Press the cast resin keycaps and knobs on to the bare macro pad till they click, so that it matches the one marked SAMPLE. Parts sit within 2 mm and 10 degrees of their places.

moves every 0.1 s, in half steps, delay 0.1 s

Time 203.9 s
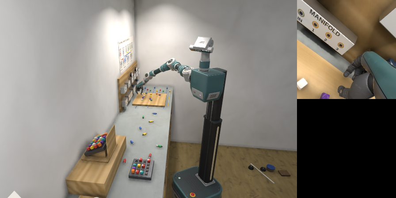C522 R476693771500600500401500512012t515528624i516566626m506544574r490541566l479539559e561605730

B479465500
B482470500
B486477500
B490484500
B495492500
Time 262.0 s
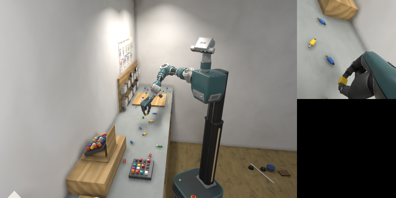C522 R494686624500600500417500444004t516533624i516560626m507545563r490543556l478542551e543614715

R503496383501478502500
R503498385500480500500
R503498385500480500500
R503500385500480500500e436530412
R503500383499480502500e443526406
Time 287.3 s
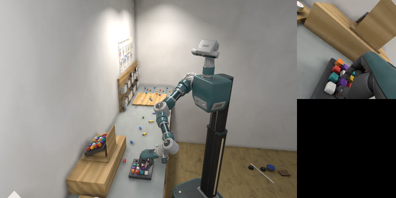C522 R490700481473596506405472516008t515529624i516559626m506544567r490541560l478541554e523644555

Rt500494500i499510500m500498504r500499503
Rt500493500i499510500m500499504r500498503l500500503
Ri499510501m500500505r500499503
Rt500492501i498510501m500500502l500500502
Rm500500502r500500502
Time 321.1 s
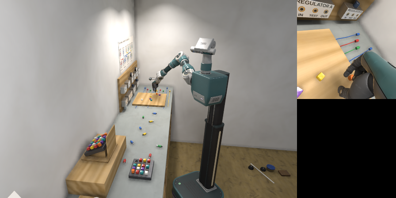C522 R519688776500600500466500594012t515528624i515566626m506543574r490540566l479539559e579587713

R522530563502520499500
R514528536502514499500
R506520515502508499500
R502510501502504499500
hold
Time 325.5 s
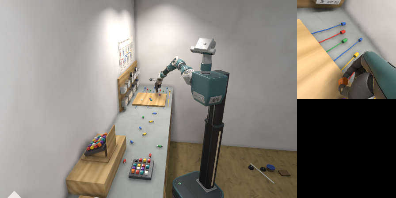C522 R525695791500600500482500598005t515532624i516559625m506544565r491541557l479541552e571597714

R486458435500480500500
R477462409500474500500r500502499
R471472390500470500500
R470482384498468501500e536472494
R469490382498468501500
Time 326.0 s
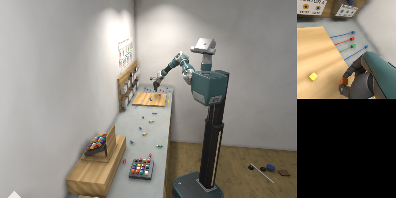C522 R520687774500600501464499593005t515532624i516559625m506545563r490543556l478541551e580585712

R470496384498468501500
R469500382498468501500
R472500383498468501500
R472500383500468500500
R474498383500468500500
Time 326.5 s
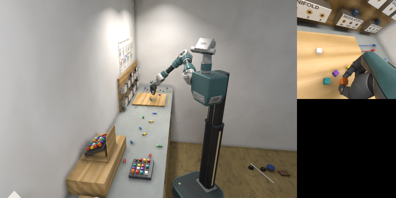C522 R512686744500600500439500579005t515532624i516559625m506545563r490543556l478541551e588582711

R474500383498468501500
R474500383498468501500
R474500383500468500500
R476500384500468500500
R478500384498468501500
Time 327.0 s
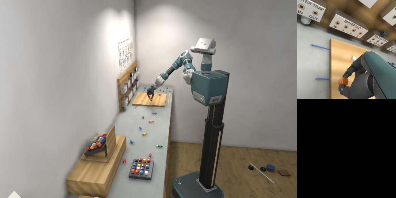C522 R505686714500600501419500558005t515532624i516559625m506545563r490543556l478541551e588584712

R478498384498468501500
R478500382500468500500
R480500383500468500500
R480500383500468500500
R480498383498470501500
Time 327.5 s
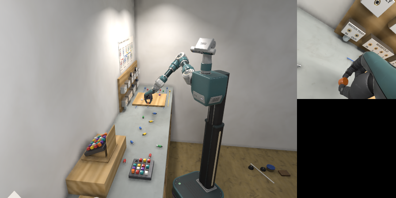C522 R499686684500600501406500533005t515532624i516559625m506545563r490543556l478541551e578589713

R482500383498470501500
R482500383500468500500
R482500384500468500500
R484500384500468500500
R484498384500468500500
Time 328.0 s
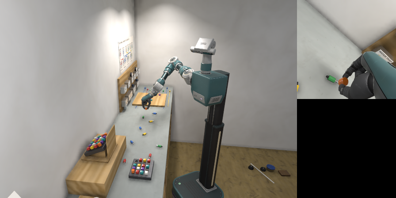C522 R493686653500600500400500505005t515532624i516559625m506545563r490543556l478541551e561599712

R486498381500468500500
R486498381498468501500
R486500383498468501500
R489500385500468500500
R488498383501470502500e421542441
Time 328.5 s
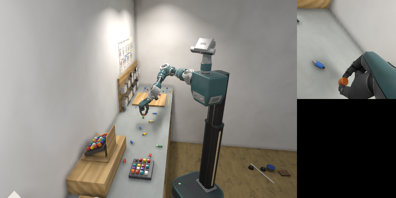C522 R489686623501600500403500476005t515532624i516559625m506545563r490543556l478541551e540614703

R490498382501470502500
R490498382501468502500
R493500384500468500500
R493498384498468501500
R493498384498468501500
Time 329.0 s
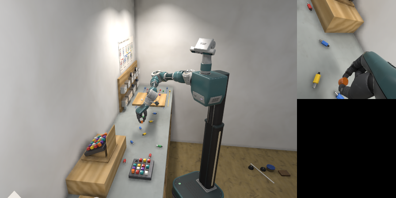C522 R485687592500600501414501450005t515532624i516559625m506545563r490543556l478541551e520624685

R493498384498468501500
R495498383498468501500e453508411
R495498383500470500500e457506406
R495498383501470502500e463504402
R496498383499468502500
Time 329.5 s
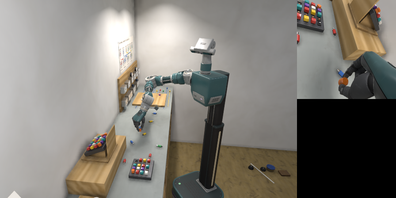C522 R483687562501600500432501427005t515532624i516559625m506545563r490543556l478541551e507629662

R496498383498468501500t503518494
R497500385500468500500
R499502384500468500500
R501506384498468501500
R499510384498470501500
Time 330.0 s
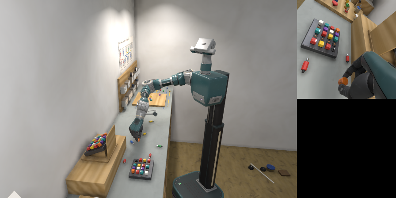C522 R481687531501600501456501410005t516532624i516559625m506545563r490543556l478541551e501630634

R500518388499470502500
R500526404499472502500
R502530425498478501500
R500528456498486501500
R503524481498492501500
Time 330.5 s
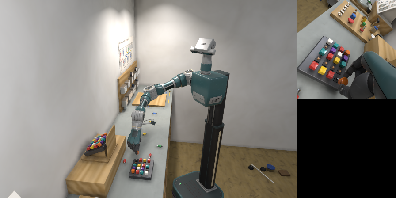C522 R480692504500600500480500402005t516532624i516559625m506545563r490543556l478541551e505633607

hold
R502502499
R502500499501500502500
Re500494492
hold
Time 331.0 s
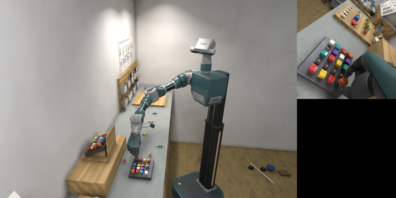C522 R480695502500600500483500401005t516532624i516559625m506545563r490543556l478541551e507635603

hold
R502504501
R501510502499500498500
R500512500
R502508499
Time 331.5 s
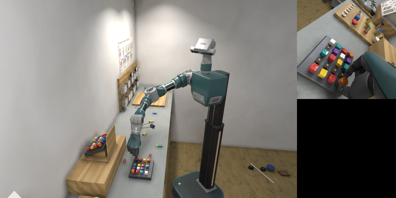C522 R480697502500600500483500401005t516532624i516559625m506545563r490543556l478541551e507635603

R504506499
R502508501
R502510499
R502510499
R504510499
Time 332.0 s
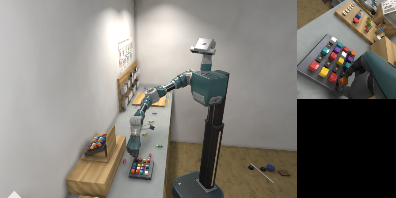C522 R479699502501600500483500401005t516532624i516559625m506545563r490543556l478541551e508636602

R504510501
R504508501
hold
R504498501
R504492501
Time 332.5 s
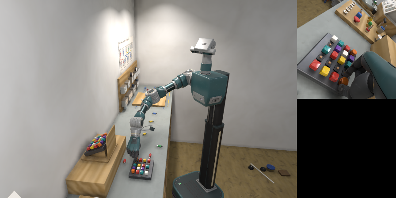C522 R479701502501600500483500401005t516532624i516560625m506545563r490543556l478541551e508637602

hold
R504492499
hold
hold
Rt501509498i502491498
Rt500501500i500501500
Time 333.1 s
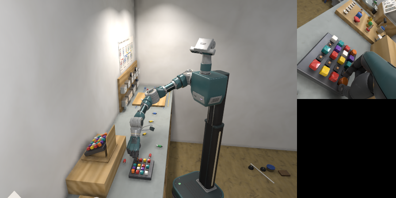C522 R479701502501600500483500401005t516532624i516560626m506545563r490543556l478541551e508637602

Rt500499500
Rt500499499i499502499
R502498501t500499500i499502500
Rt500498500i499503500
Rt500498500
Rt500499500i500503500m500499503r500498502l500499502
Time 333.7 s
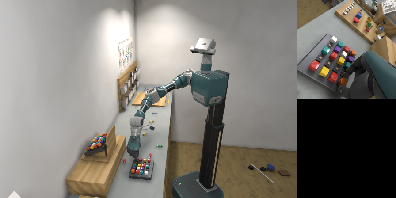C522 R479700502501600500483500401011t515528624i515564626m506545563r490543556l478541551e508637602

Rm500500504r500499504l501497503
Ri500501500m500498505r500497504l500498505
R504494499m500500507r500499505
R504484499m500500505r500500504l500500502
R503468512500502500500m500501504r500500504l501500502
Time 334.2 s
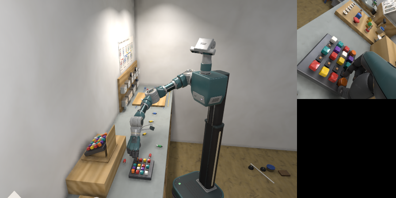C522 R480699502501600500483500401012t515528624i515566626m506543570r490540562l478539556e508637602

R504456530502506499500m500500502r500500502
R508452558500508500500m500500502r500500502l501500502
R511458586500512500500r500500502l500500502e470476593
R513470606500514500500m500500501e475476611
R513478613502514499500
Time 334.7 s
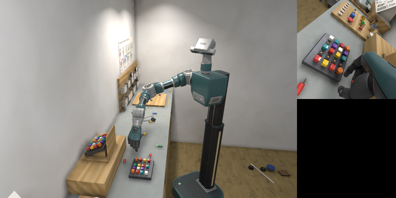C522 R481689516500600500476500403012t515528624i515566626m507543573r490541566l479539559e503632617

R513488615502512499500
R515496612502512499500
R515500612500514500500
R513500615500514500500
R513500615501514498500e528486607
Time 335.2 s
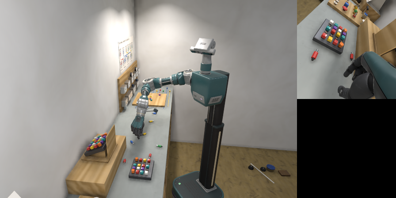C522 R484686546500600499465499407012t515528624i515566626m507543574r490540566l478539559e502629647

R515500612501514498500e533480603
R515500612502512499500
R515500612502512499500
R513498613502514499500
R513500613502514499500
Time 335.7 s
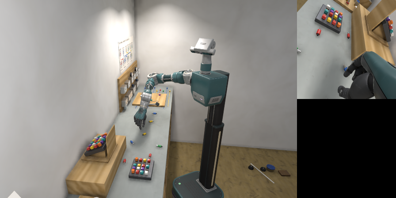C522 R487686576500600500453500411012t515528624i515566626m507543574r490540566l478539559e512625674

R513500613500512500500
R515500612499512498500
R515498612499514498500
R515500612502514499500
R513500613502514499500
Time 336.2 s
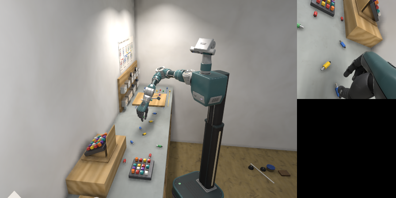C522 R490686606500600500443500418012t515528624i515566626m507543574r490540566l478539559e532617697

R515500612502514499500
R513500613500514500500
R514500610500512500500
R512500611500512500500e582458527
R513500613502514499500e581462521
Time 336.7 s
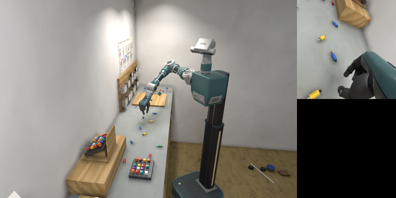C522 R493686636500600500433500425012t515528624i515566626m507543574r490540566l478539559e554605710

R513500613500514500500e575464515
R514500610499514498500e572468511
R512498611500514500500e562480506
R512498611502512499500e562494506
R512500611502512499500e562506506
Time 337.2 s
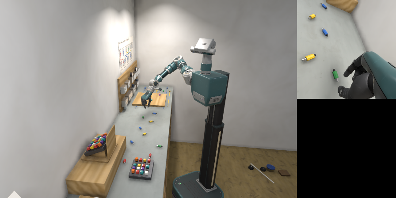C522 R496686666500600500424500435012t515528624i515566626m507543574r490540566l478539559e574596714

R512500611500512500500
R510498611500514500500
R510498611500514500500
R510500611502512499500
R511500613502512499500
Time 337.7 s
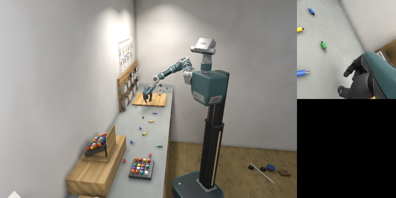C522 R499686696500600500417500444012t515528624i515566626m507543574r490540566l478539559e589599715

R511498613502514499500
R510498611500514500500
R510500611500514500500
R510504611502514499500
R510508611502514499500
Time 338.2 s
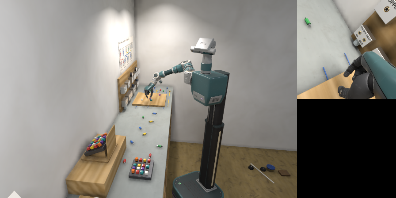C522 R502686727500600499411500455012t515528624i515566626m507543574r490540566l478539559e593606715

R510514609502514499500
R509522599502512499500
R505530579502510499500
R504530553502508499500
R503524526502506499500
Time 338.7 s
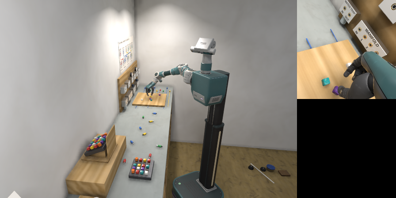C522 R505692752500600500406500465012t515528624i515566626m507543574r490540566l478539559e586614715

R503514510
hold
hold
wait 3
R499500498
hold
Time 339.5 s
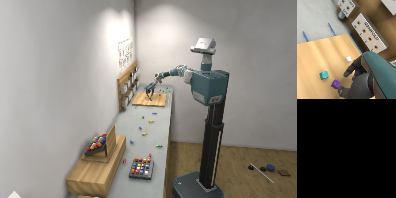C522 R505695755500600500406500466012t515528624i515566626m507543574r490540566l478539559e583617715

hold
hold
R506514492500506500500t500497500i500502500
R509530489501512502500i500503500e515524496
R507532490501510502500e511528495
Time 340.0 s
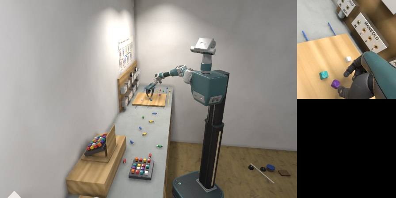C522 R505696755501600500405501468012t515527624i515567626m507543574r490540566l478539559e583617715

R504522493e497524497
R501512496
R501508496
hold
hold
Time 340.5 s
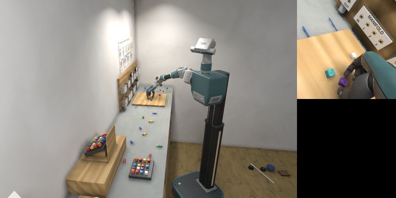C522 R506702754500600500404500472016t515525624i515569626m507543574r490540566l478539559e585622714

hold
Rt500506500i500494500
hold
Ri500494500
Rt500504500i501493500
Rt500504500i501494500
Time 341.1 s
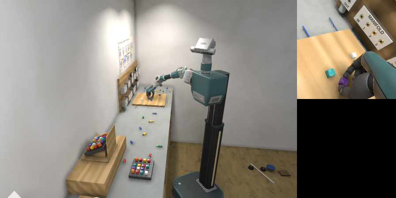C522 R506703754500600500404500472007t515530624i515563626m507543574r490540566l478539559e585622714

Rt500502500i500497499
R501494498t501506498i501493497r500500499
R501488498t501512496i502487495m500500497r500500497l501500498
R501478496t502518494i503483494
R501468496m500500497r500500497l501501497
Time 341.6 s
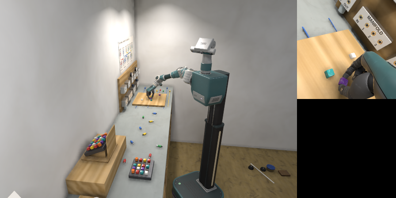C522 R506701754500600500404500472005t515532624i516560625m507544572r490540564l479539558e585621714

R501470496m500500497r500500497
R501482496m500500497r500500497l501500498
Rm500500497r500500497l500500498
hold
Rm500500497r500500497l500500498
R500490492
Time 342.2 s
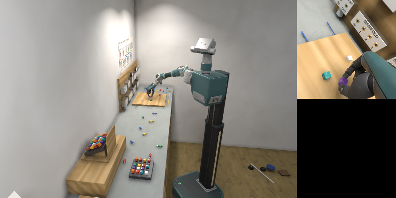C522 R506696754500600500404500472004t515532624i516559625m507544568r490540560l479540554e587618715

R497474480500502500500m500500497r500501498l500501498
R492462457499504498500
R484458426500506500500
R480464404500506500500m500501498r499501499l500501499
R478474392500506500500
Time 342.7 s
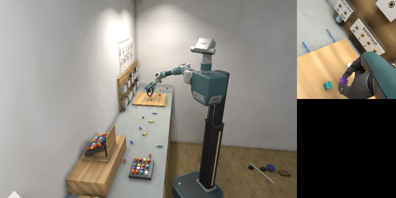C522 R504690746500600500403500474004t515532624i516559625m507544564r491541557l479541552e592612715

R477484388500506500500
R477492386500506500500r500501499e483442499
R479496386500506500500
R481500385500506500500
R485500394498506501500
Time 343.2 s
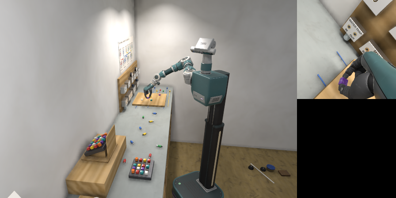C522 R498686718500600501402500480005t515532624i516559625m507545563r490542556l478541551e591596714

R489500414e445454490
R491500432500504500500e456468491
R494500433500504500500e467486495
R493500423498504501500
R490500413498506501500
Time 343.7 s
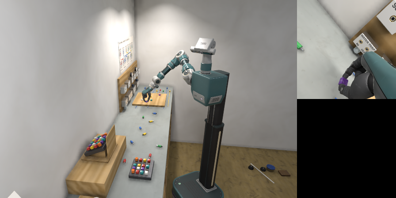C522 R494686696500600501402500483005t515532624i516559625m507545563r490543556l478541551e579583712

R488498406500506500500
R488498397502506499500
R488500389502506499500
R489500385501506502500
R491498384501506502500
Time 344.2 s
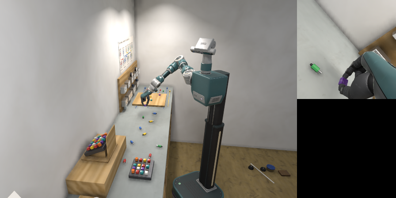C522 R491686671501600500401501487005t515532624i516559625m507545563r490543556l478541551e575597714

R491498386500506500500
R493500386500506500500
R493500384500506500500
R495498383500506500500
R495498385500506500500
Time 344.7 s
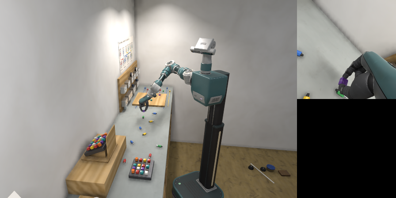C522 R488686641500600500400500493005t515532624i516559625m507545563r490543556l478541551e552607710

R495500385500506500500
R496500387500506500500e395532421
R498500387500506500500
R498498387501504502500
R497498385501504502500
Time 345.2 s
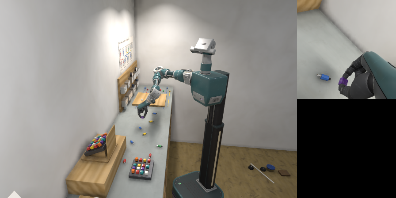C522 R486686611500600500400501499005t515532624i516559625m507545563r490543556l478541551e524617691

R498498387501506502500
R498500387500506500500
R498500387500506500500e448518386
R497498385500506500500e457516383
R497498385500506500500e467514382
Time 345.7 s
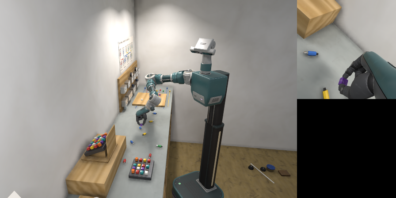C522 R485686582500600500400500504005t515532624i516559625m507545563r490543556l478541551e506624662

R498500387500506500500e477512386
R496498387499506502500
R496498387499506502500t503517494
R498498387501506502500
R498500387500504500500e510504385
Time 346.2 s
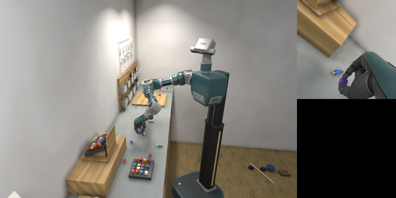C522 R483686552500600500400500509005t516532624i516559625m507545563r490543556l478541551e500628631

R495502385498504501500e517500383
R493504386499506502500e528502382
R494508388499506502500e538506382
R495512393499506502500e546506390
R496518410e547506402
